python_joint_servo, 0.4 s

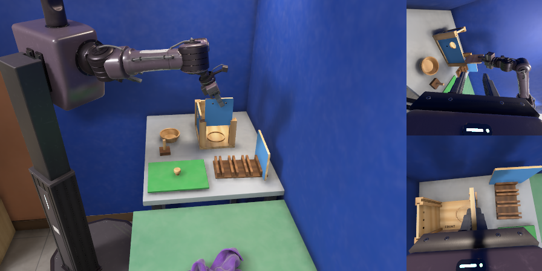R joints 108 63 -116 105 -76 -23 -4, 526 -392 1103, 34 -33 -88, -71 -71 0, 9. L joints -5 36 -21 141 -40 -24 -57, 377 -31 1182, 47 -83 -29, -4 -35 94, 40. Torso joints 879. Base. Camera -538 -1111 1766, 66 51 -55, 62 -79 2
right.servo_j([1.891, 1.094, -2.031, 1.836, -1.324, -0.401, -0.072])
right.gripper.move(0.009)
left.servo_j([-0.082, 0.633, -0.372, 2.463, -0.695, -0.420, -0.987])
left.gripper.move(0.040)
torso.move(0.879)
base.move(0.000, 0.000, 0.000)

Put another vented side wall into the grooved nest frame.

right.servo_j([1.711, 1.056, -2.076, 1.760, -1.121, -0.497, -0.114])
right.gripper.move(0.000)
left.servo_j([-0.081, 0.633, -0.373, 2.462, -0.696, -0.420, -0.987])
